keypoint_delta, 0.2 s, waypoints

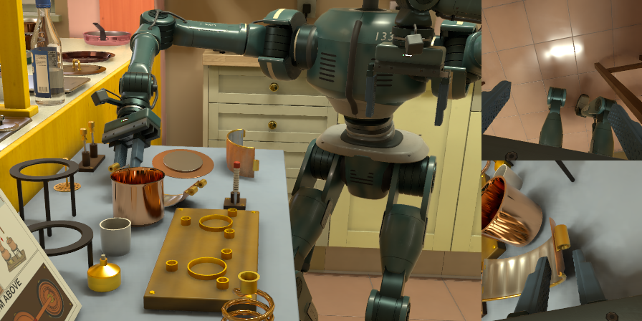R -208 386 1111, 2 63 -78, -86 41 31, 26. L 296 248 1060, 0 100 0, -90 0 44, 110. Base. Camera 427, 1 31 95, 100 -2 0

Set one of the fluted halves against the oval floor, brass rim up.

R500500501478510508522489492 L500500500 B500500500
